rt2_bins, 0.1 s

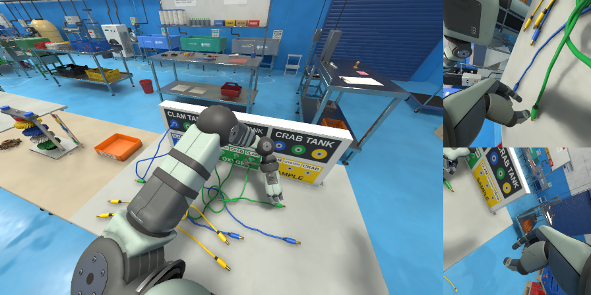R 476 -272 1078, 8 -19 -98, 91 42 -1, 11, tips 13 22 104, 13 56 105, 5 36 62, -8 34 55. L 471 52 859, 16 -33 -93, 87 50 -3, 11, tips 12 -23 104, 13 -56 105, 5 -36 62, -9 -34 55. Base. Head 35 41. Camera 123 47 1369, 61 43 -66, 57 -82 0

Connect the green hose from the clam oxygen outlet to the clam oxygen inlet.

0 128 128 128 128 128 128 219 128 128 128 128 128 128 128 128 128 128 128 128 128 127 123 129 129 130 222 128 128 128 128 128 128 128 128 128 128 128 128 128 128 128 128 128
